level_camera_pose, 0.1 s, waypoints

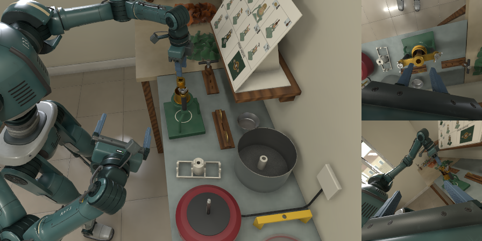R -176 561 426, 3 16 99, 90 43 -9, 110. L -36 673 769, 1 100 0, 31 0 95, 42. Base. Camera 965, -5 79 61, 100 6 0
R456640356503516599590543491110 L491668442501600500531500595042 B500500500

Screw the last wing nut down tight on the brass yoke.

L493668435500600501473499596042
